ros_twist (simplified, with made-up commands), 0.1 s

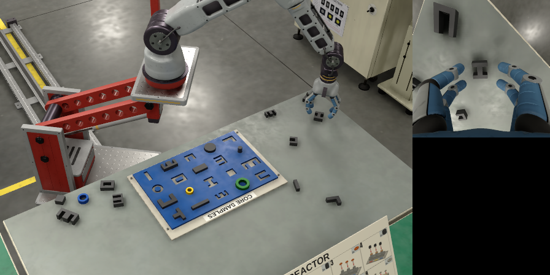R 879 -14 43, -1 0 -100, 99 -17 -1, 61, tips 18 -38 147, 18 39 147, -18 38 147, -18 -38 147. Base. Camera 644 -1684 1443, -9 72 -69, 99 13 1

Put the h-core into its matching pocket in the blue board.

twist: {linear: {x: -0.007, y: 0.002, z: -0.040}, angular: {x: 0.00, y: 0.00, z: 0.04}}
gripper: {position: 0.058}
thumb: {thumb_x: 0.000, thumb_y: 0.014, thumb_z: 0.000}
index: {index_x: 0.000, index_y: -0.016, index_z: -0.002}
middle: {middle_x: 0.000, middle_y: -0.025, middle_z: -0.002}
ring: {ring_x: 0.000, ring_y: 0.026, ring_z: -0.001}
cmd_vel: {linear: {x: 0.000, y: 0.000}, angular: {z: 0.00}}
